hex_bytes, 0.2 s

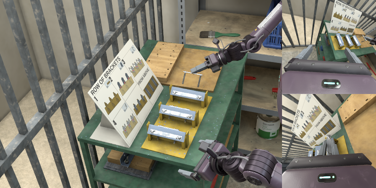R 147 1105 1531, -91 40 -4, 29 71 65, 15. L 80 986 893, -54 51 67, 62 -30 72, 110. Base. Camera 1238, -6 62 78, 100 9 0

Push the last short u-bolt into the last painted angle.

7AA84383C800800800FFE802802804800800800000800800800
